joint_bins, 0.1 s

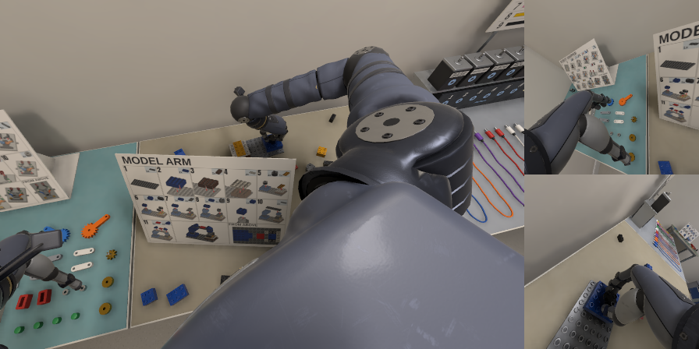R joints 52 59 -85 95 52 -98 158, 409 -434 45, 1 0 -100, -42 -91 0, 23, tips 15 26 124, 22 65 125, 7 65 125, -10 43 56, -22 41 51. L joints 17 25 -21 144 16 -115 36, 403 179 250, 0 0 -100, -100 0 0, 96, tips 15 12 123, 21 -106 124, 4 -106 125, -13 -107 122, -28 -104 102. Torso joints 834. Base. Head -46 62. Camera 93 -45 687, 33 -34 -88, -72 -69 0

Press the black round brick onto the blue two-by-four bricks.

128 128 128 128 128 128 128 22 128 128 128 128 128 128 128 128 128 128 128 128 128 128 128 128 128 128 128 128 128 128 255 128 128 128 128 128 128 128 128 128 128 128 128 128 128 128 128 128 128 128 128 128
